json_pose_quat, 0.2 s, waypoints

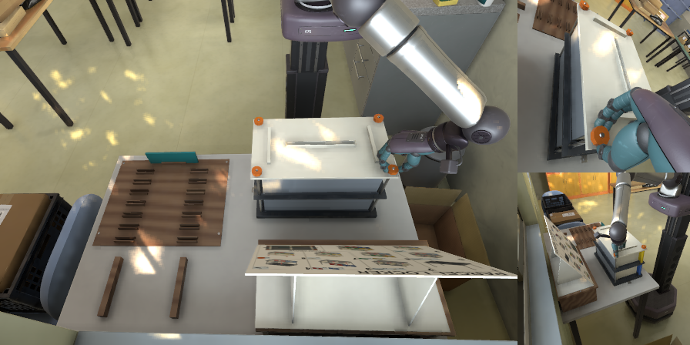R 527 179 253, 0 -1 -100, -51 -86 1, 16, tips 6 30 123, 24 60 124, 8 62 125, -10 43 56, -22 42 51. Base. Camera 999 -123 917, -57 -6 -82, -3 100 -6
{"arm": {"position": [0.527, 0.179, 0.253], "rotation": [0.003, 0.965, -0.264, 0.000], "gripper": 0.016, "thumb": [0.006, 0.030, 0.123], "index": [0.024, 0.060, 0.124], "middle": [0.008, 0.062, 0.125], "ring": [-0.010, 0.043, 0.056], "little": [-0.022, 0.042, 0.051]}, "base": [0.000, 0.000, 0.000]}

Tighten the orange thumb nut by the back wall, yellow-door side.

{"arm": {"position": [0.527, 0.180, 0.253], "rotation": [0.001, 0.955, -0.297, -0.001], "gripper": 0.001, "thumb": [0.022, 0.061, 0.110], "index": [0.021, 0.049, 0.120], "middle": [0.005, 0.043, 0.115], "ring": [-0.010, 0.043, 0.055]}}
